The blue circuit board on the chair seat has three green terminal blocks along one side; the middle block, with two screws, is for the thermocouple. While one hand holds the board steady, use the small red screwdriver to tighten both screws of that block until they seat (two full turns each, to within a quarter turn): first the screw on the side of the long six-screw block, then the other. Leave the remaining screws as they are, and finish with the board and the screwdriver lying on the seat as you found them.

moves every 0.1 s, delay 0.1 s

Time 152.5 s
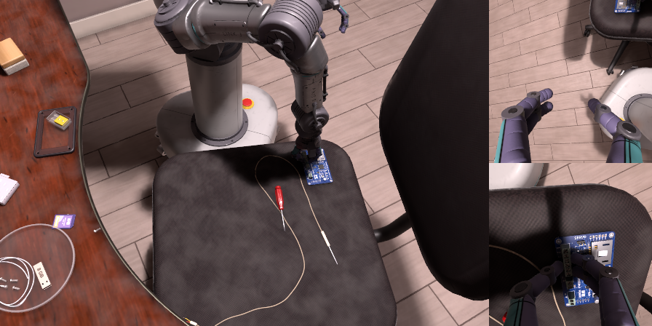C558 R541708383509600501599491514005t500488595i508505596m492505596e523612384 L556667447530591471405525479035t500523596i508477597m492477597e522581479

hold
Rt500513494
hold
hold
R500499500
R500498500
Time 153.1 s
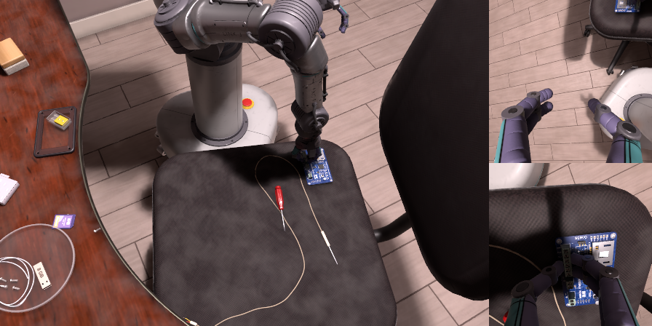C558 R541708383509600500599491514004t500489595i508504596m492504596e523611384 L556667447530591471405525479035t500523596i508477597m492477597e522581479

R500492500
R499485499500501500500
R496480494500504500500
R492479486500507500500
R487486476500511500500
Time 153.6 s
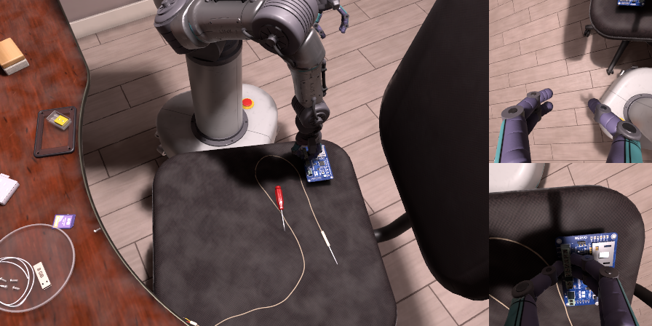C558 R540701381509600500599491510004t500489595i508504596m492504596e517605380 L556667447530591471405525479035t500523596i508477597m492477597e522581479

R483495468500515500500
R481499464500518500500
R480500463500518500500
R480500463500518500500
R480500463500518500500
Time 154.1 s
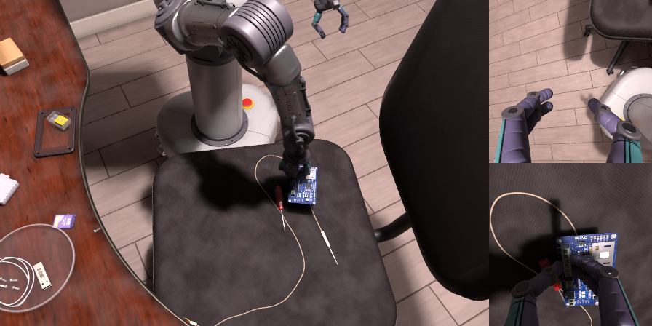C558 R531699362509600498598491480004t500489595i508504596m492504596e505605368 L556667447530591471405525479035t500523596i508477597m492477597e522581479

R480500463499518500500t500514493i500492496m500491496
R480499463499518500500
R481499462500518501500
R481500462500519500500
R480500463500519500500
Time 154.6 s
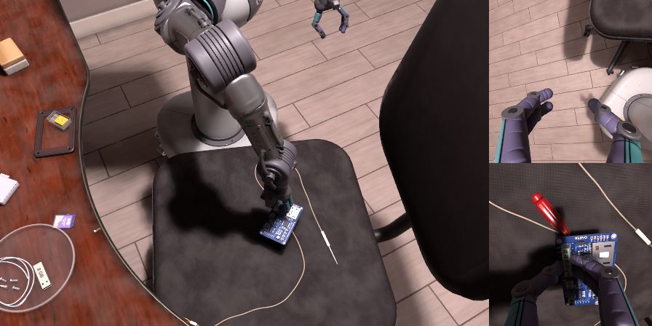C558 R520699341507600495585491448004t500489595i508504596m492504596e492609359 L556667447530591471405525479035t500523596i508477597m492477597e522581479

R480499463500518500500
R480499463500518500500
R481500463499518500500
R481500464499517500500e486519491
R482499465500517501500
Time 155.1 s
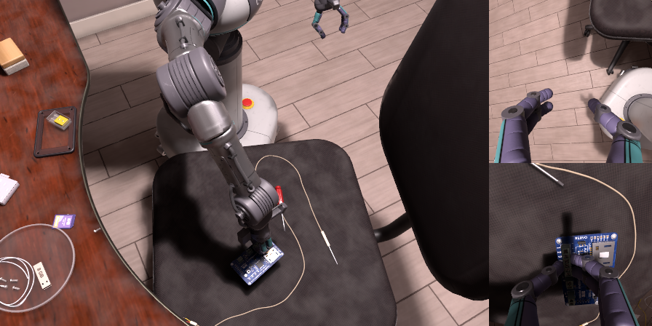C558 R509699320505600493562491422004t500489595i508504596m492504596e482617354 L556667447530591471405525479035t500523596i508477597m492477597e522581479

R483500467500516501500
R484500470500514500500
R486500473499513500500
R489502477499511500500
R492508484500508500500
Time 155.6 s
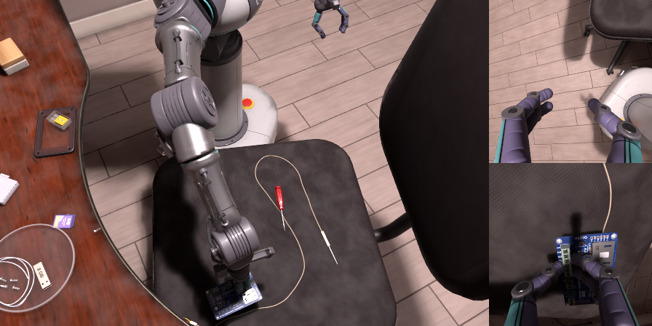C558 R501699304502600492537491408004t500489595i508504596m492504596e482630352 L556667447530591471405525479035t500523596i508477597m492477597e522581479

R495514491500504500500
R498514496499502500500
R499511499
hold
R500501500i500493497
